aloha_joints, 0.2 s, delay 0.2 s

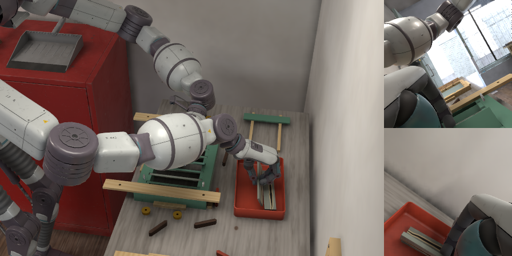R joints 94 22 -94 71 37 -48 65, 923 -2 48, 14 1 -99, 98 13 14, 1, tips 22 33 155, 28 53 145, 8 55 143. L joints 68 41 -68 89 134 -48 -81, 641 -2 62, -9 -59 -80, -4 81 -59, 30, tips 19 -2 154, 29 -52 143, 7 -52 138. Torso joints 496. Base. Camera 986 -1156 1167, -19 76 -63, 97 24 -1
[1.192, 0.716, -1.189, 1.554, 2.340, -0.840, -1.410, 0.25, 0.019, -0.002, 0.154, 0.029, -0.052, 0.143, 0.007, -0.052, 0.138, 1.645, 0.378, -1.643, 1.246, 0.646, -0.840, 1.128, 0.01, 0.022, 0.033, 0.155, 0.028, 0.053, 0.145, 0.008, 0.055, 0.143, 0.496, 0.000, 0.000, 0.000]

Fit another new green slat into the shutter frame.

[1.187, 0.712, -1.186, 1.547, 2.343, -0.842, -1.420, 0.13, 0.020, -0.013, 0.155, 0.029, -0.049, 0.141, 0.007, -0.049, 0.135, 1.634, 0.374, -1.647, 1.233, 0.630, -0.827, 1.137, 0.00, 0.023, 0.040, 0.154, 0.029, 0.050, 0.143, 0.007, 0.052, 0.141, 0.496, 0.000, 0.000, 0.000]
